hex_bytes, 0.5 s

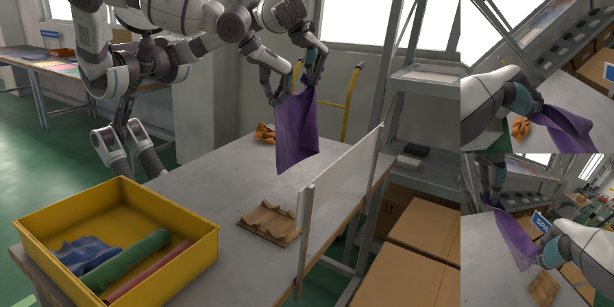R 135 275 990, 3 99 16, 98 0 -18, 0, tips 20 52 153, 29 64 155, 7 58 153. L 293 258 1181, 0 100 0, -80 0 -60, 0, tips 20 -50 154, 32 -63 155, 5 -62 154. Base. Camera 1465, 0 42 91, 100 -1 0

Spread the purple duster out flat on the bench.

7C583873C80F7257ACFFF80080080080080080080080080080F83282C800800800FFF800800800800800800800800800800800800
